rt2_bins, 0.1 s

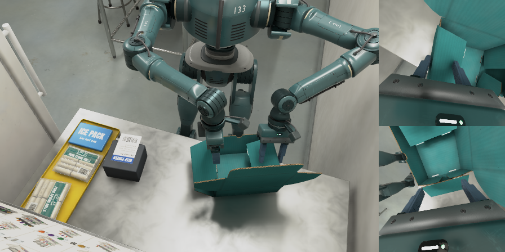R 534 34 183, -3 9 -100, 99 17 -1, 92. L 499 219 94, 44 -1 -90, 21 -97 12, 53. Base. Camera 1072 44 1005, -59 -10 -80, -15 99 -1

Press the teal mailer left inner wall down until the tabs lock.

0 127 135 118 126 128 132 43 128 128 128 128 128 128 133 128 128 128
